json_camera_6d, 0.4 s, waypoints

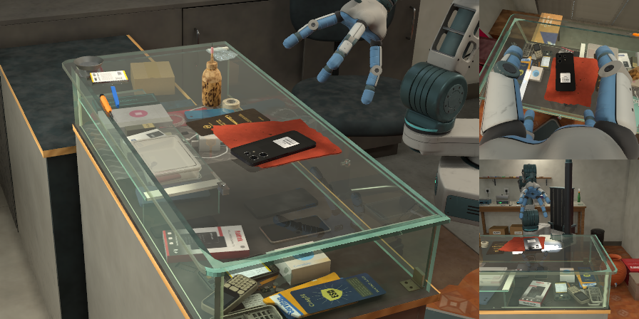R 176 -178 1568, -59 81 -3, -1 3 100, 160, tips 0 -94 158, 93 0 158, 0 94 157, -94 0 157. Camera 717, 3 -89 -46
{"arm": {"position": [0.176, -0.178, 1.568], "rotation": [-0.809, -0.587, 0.013, -0.008, 0.033, 0.999], "gripper": 0.160, "thumb": [0.000, -0.094, 0.158], "index": [0.093, 0.000, 0.158], "middle": [0.000, 0.094, 0.157], "ring": [-0.094, 0.000, 0.157]}}

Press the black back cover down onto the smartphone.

{"done": true}
